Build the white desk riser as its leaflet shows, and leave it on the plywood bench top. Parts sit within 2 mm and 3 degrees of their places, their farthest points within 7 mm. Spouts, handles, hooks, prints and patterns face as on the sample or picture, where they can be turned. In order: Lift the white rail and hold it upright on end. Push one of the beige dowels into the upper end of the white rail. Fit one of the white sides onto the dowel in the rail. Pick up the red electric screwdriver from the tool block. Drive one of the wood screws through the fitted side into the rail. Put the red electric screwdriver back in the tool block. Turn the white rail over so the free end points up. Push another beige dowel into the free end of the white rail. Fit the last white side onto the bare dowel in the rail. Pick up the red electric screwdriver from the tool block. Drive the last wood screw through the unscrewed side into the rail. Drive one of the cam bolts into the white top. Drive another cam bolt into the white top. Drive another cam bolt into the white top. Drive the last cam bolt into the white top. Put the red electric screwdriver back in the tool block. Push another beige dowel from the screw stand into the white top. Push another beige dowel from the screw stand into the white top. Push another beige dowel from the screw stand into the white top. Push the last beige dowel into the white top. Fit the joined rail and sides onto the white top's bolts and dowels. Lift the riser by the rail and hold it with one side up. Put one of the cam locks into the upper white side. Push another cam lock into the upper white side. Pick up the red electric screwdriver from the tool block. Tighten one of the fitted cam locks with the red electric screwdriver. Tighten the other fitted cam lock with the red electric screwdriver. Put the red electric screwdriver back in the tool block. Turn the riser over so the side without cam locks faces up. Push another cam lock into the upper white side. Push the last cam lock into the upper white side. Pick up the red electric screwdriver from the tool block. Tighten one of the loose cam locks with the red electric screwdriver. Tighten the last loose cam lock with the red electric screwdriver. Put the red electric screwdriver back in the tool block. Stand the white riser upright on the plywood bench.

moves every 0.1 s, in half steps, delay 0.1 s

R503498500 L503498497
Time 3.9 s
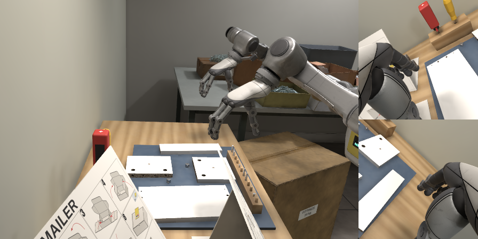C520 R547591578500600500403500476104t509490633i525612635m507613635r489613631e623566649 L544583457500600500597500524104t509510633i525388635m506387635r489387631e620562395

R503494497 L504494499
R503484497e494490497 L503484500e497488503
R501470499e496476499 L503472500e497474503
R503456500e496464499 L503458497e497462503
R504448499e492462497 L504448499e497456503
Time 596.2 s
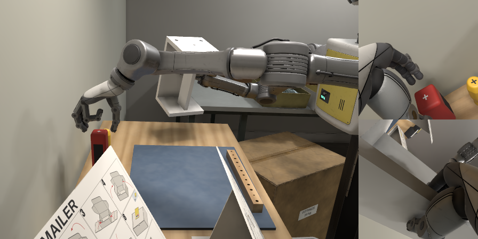C520 R509576596411482458539518410010t516535634i521560634m507562635r490564631e620609659 L453588464498600508600501505062t512488634i526410635m507410636r489457571e567534440

R505516509524490527500t503547475
R504516510524488527500t503546475i497481491r499490495
R504514510522488526500t503546475i496482491
R504514510521486524500t503546475r499489495
R504514510521484524500t503546475i498480490
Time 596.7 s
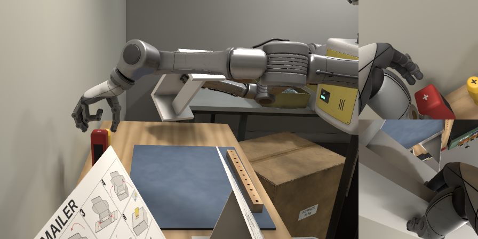C520 R510581598421473445540545420010t516535634i520560634m507563635r490566631e619609659 L452588464498600508600501505062t512488634i526410635m507410636r489457571e567534440

R503514509521484524500t503546475i502478490m499488495r500491496
R501514510522486526500t503545476r499493497
R503514509522486526500t503546475i496481491
R504512510522484526500t503545475m499486494
R504512510522484526500t503545476
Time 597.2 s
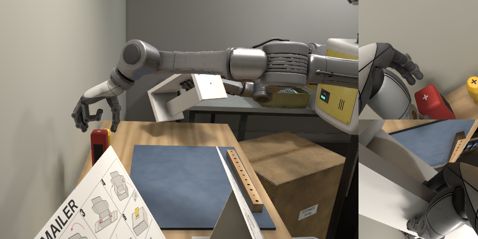C520 R511587601437470428537570438010t516536634i525561634m507564635r489567630e616607659 L452588464498600508600501505062t512488634i526410635m507410636r489457571e567534440

R503514509522484526500t502545476
R503514509521484524500t503545476m498486494
R503512509521482524500t503545476r500490496
R503512509519480523500t502544476
R503512509518478522500t502544476i497479490
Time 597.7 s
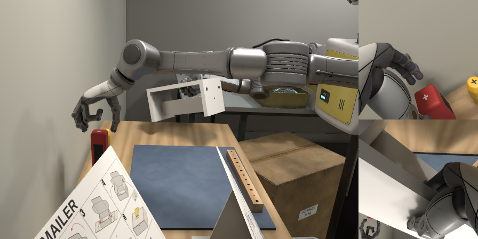C520 R512593604459475412526589462010t516537634i525562634m507564635r489567630e611602660 L452588464498600508600501505062t512488634i526410635m507410636r489457571e567534440

R503512509518476522500t502544476
R503510509518474522500t502544476i498478490r500491496
R503510509519474520500t502543477i499476489
R501510507518474522500t502542477i501474488
R501512507517474520500t501542477i501473487r501495498
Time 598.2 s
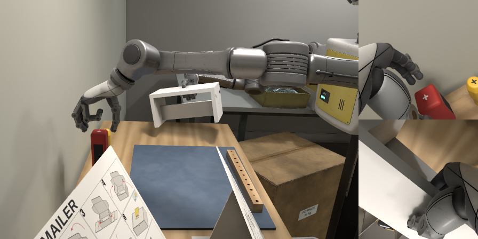C520 R513598606485485402514598483009t517539634i524564635m507565635r489564629e604597660 L452588464498600508600501505062t512488634i526410635m507410636r489457571e567534440

R501510507517474520500t501541477i497474488m499485493
R503510506518476519500t501542477i496476489
R504506504515480516500t501541477m498483492
R504502501510486513500t501541477i496475488
R503498500505492509500t501541477i494476488
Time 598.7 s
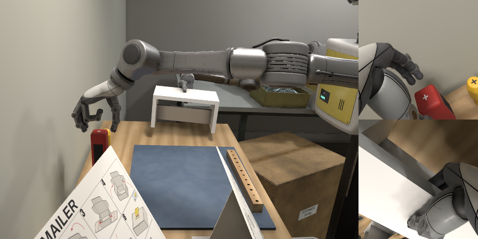C520 R514602608505498400501600498010t517539634i528563635m506565636r490567630e598592660 L452588464498600508600501505062t512488634i526410635m507410636r489457571e567534440

Rt501541477i494477489
Rt501541477i495476488
Rt501540477i497473487
R504492499500500497500t501539478i499471486
Rt500538479
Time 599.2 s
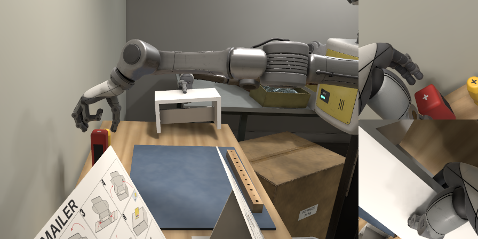C520 R514603608508500400499600500009t517540633i524566636m505565636r489565629e597591660 L453588464498600508600501505062t512488634i526410635m507410636r489457571e567534440

Rt500538479
Rt500539479i496473487
Rt500539479
Rt500539479i496472487
Rt500539479
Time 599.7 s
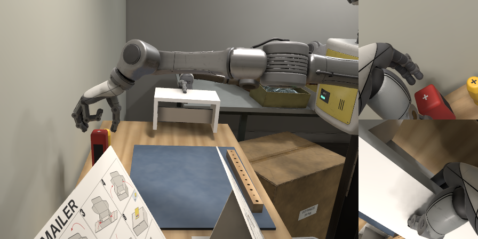C520 R514603608508500400499600500009t517540633i525565635m506566636r490566630e597591660 L452588464498600508600501505062t512488634i526410635m507410636r489457571e567534440

R503492497499500499500t500539479
Rt500539479
Rt500539479
Rt499539479m500482492
Rt499539479r499494498
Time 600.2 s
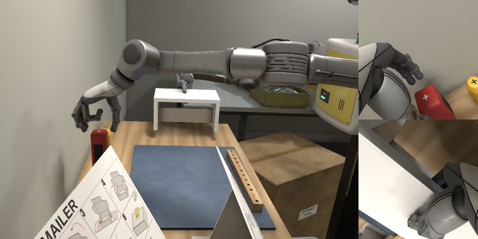C520 R514603608508500400500600500009t517540633i524566635m506566636r489566629e597591660 L452588464498600508600501505062t512488634i526410635m507410636r489457571e567534440

Rt499539479
Rt499539479
R504496496t499539479
R504498490t499539479
R505502485500498500500t499539479
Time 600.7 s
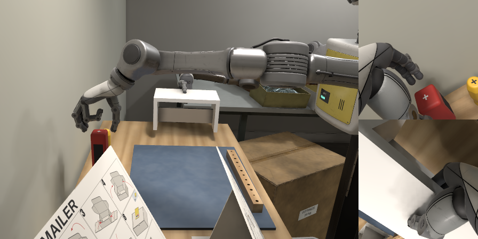C520 R514603608507500400500600500009t517540633i524565635m506566636r489566630e597591659 L452588464498600508600501505062t512488634i526410635m507410636r489457571e567534440

R503506477t499539479
R503512472500496500500t498539479
R505514468499496499500t498539479
R506512469499496499500t498539479m500482491
R505512470t498538479
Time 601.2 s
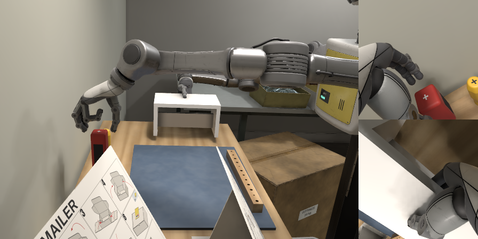C520 R514607602510500401500600500009t517540633i524566635m506566636r489566630e596593657 L452588464498600508600501505062t512488634i526410635m507410636r489457571e567534440

R503512472500496500500t498538479
R503512472t498538479e485516478
R505510476500498500500t498539479
R506510483t498538479
R504508493t498538479
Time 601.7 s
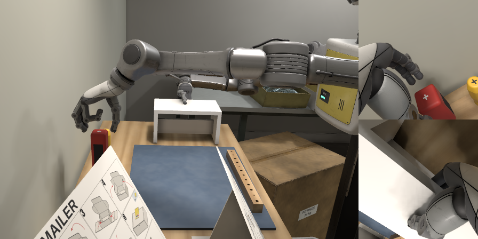C520 R514612595513500401500600500009t517540633i524565635m508566636r489566630e595598654 L452588464498600508600501505062t512488634i526410635m507410636r489457571e567534440

R503506497t498538479
R503504497t498538479
R503504497t498539479
R504504499t498540479
Rt498541478m498484492
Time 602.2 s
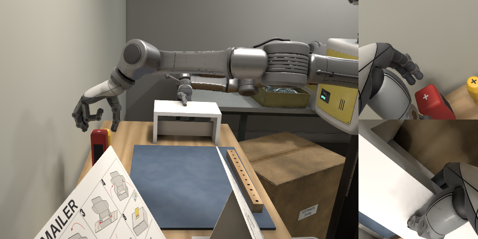C520 R514614595513500401500600500009t517538633i524564635m508564635r489565629e595598653 L453588464498600508600502505062t512488634i526410635m507410636r489457571e567534440

Rt498541478i497475488r500495499
Rt498542477
Rt498542477
R501494499500500500500t498542477r500495498
Rt498542477
Rt498541478
Rt498541478
R503494497t498541478
Rt497541478
Rt497541478
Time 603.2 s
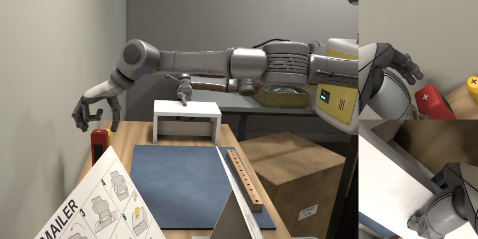C520 R514614595513500401500600500009t517538633i524564635m506564635r488565630e595598653 L453588464498600508600501505062t512488634i526410635m507410636r489457571e567534440

Rt497541478
Rt497541478
Rt497541478
Rt497541478
Rt497541478
R503496497t500536482i497477489m500485493
R504500499t497518493i499489496m500493497r500498499 L506492497
R504504499t500500499i499500500m499500500r500501500 L506484497
R504504499501498499500t500499500i500501500m499501500 L504468499
Rr500501500 L506456500
R504498499i500502500m500502500r500502500 L506448500
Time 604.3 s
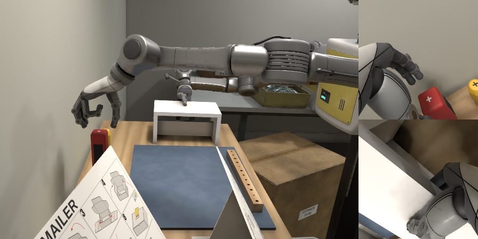C520 R514615595513500401500600500015t516534634i524564635m506565635r488565630e595598653 L453582464498600508600502505062t512488634i526410635m507410636r489457571e567532440

Rt500501499i500503500m500503500r500503500 L506446497
R503496497500502500500t500497499i500506500m500506500r500506501 L506452497
R503496497t499492500i500509500m500508500r500510501 L504468499
R503494503t498488500i500511500m500510500r500512501 L504484499
R500494511i500509500m500508500r500510501
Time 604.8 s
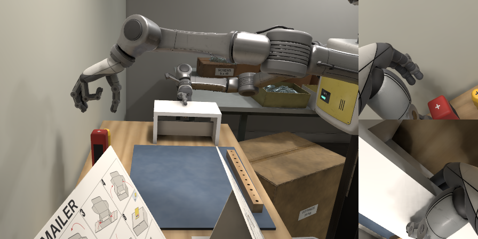C520 R515614595513500401501600500032t515527634i524575635m506574635r488577631e595598653 L453573464498600508600501505062t512488634i526410635m507410636r489457571e567528442

R498496527t499495500i500504500r500505500
R495496544r500501500
R495496558r500499500
R495496564r500498500
R495494566
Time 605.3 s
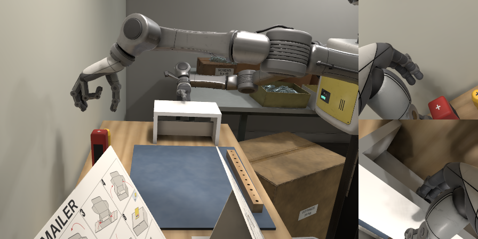C520 R513614608513500401501600500041t514522634i524579635m506579635r488580631e594594655 L453573464498600508600502505062t512488634i526410635m507410636r489457571e567528442

R493486568
R493470568
R495454566
R496452554
R498464535
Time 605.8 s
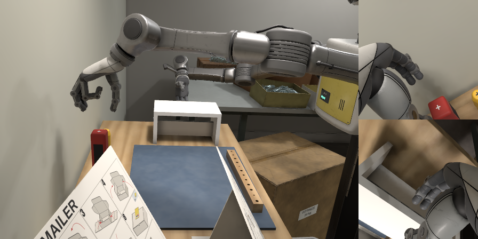C520 R511606625513500401500600500041t514522634i524579635m506579635r488580631e590585658 L453573464498600508600502505062t512488634i526410635m507410636r489457571e567528442

R500478517
hold
hold
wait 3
R503498497
R503500497 L506496497
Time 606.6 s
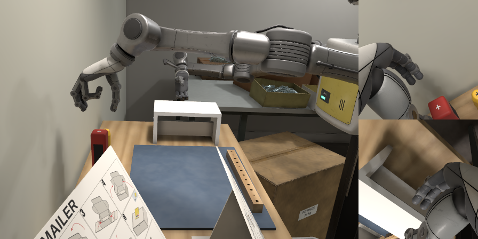C520 R510604628513500401501600500041t514522634i524579635m506579635r488580631e589583658 L453573464498600508600501505062t512488634i526410635m507410636r489457571e567528442

hold
hold
hold
hold
hold
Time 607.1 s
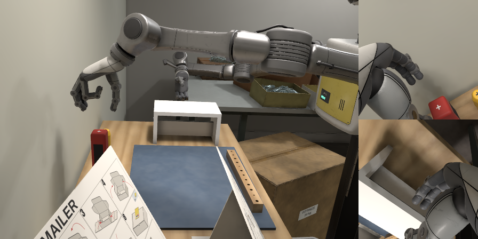C520 R510604627513500401501600500041t514522634i524579635m506579635r488579631e589583658 L453572464498600508600502505062t512488634i526410635m507410636r489457571e567528442

hold
hold
hold
hold
hold
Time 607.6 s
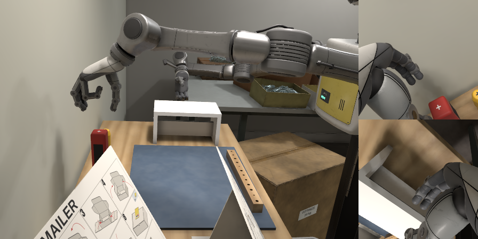C520 R510604627513500401501600500041t514522634i524579635m506579635r488579631e589583658 L453572464498600508600501505062t512488634i526410635m507410636r489457571e567528442

done
